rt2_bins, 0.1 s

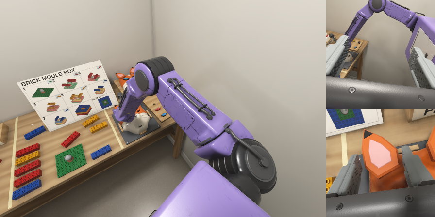R 688 -267 66, 75 -20 -63, -26 -97 0, 63. L 330 259 508, 0 -100 -7, -100 0 -1, 94. Base. Head -45 48. Camera 106 -55 701, 48 -47 -74, -70 -71 0

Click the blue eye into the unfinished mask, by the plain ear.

0 128 128 134 128 128 128 84 128 128 128 128 128 128 0 128 128 128 128 128
